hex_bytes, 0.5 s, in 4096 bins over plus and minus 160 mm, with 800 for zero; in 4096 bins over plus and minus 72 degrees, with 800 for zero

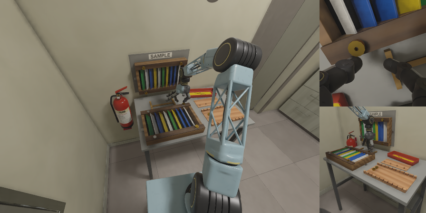R 192 708 798, -1 100 0, -99 -1 15, 35, tips 0 -30 175, 30 124 157, 0 28 178, -30 125 157. Base. Camera 796, 0 70 71, 100 0 0

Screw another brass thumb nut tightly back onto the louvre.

9366EC7F6800800800C288007F380D800800800800800800800800800800800800
